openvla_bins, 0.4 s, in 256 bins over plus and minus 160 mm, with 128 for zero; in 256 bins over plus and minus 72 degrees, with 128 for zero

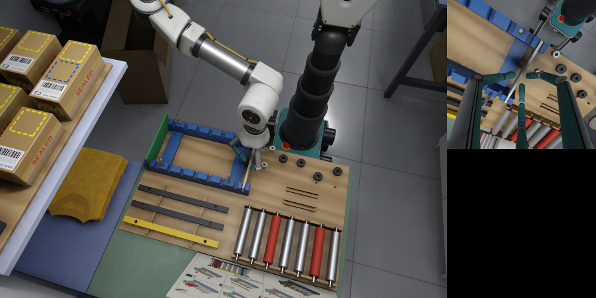R 87 38 1021, 2 48 88, 96 24 -15, 25, tips 0 -21 199, 15 10 199, -15 9 198. Base. Camera 1765, -2 -49 -87

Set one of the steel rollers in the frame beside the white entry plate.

122 170 93 127 128 128 62 128 128 128 129 129 128 127 129 128 128 128 128
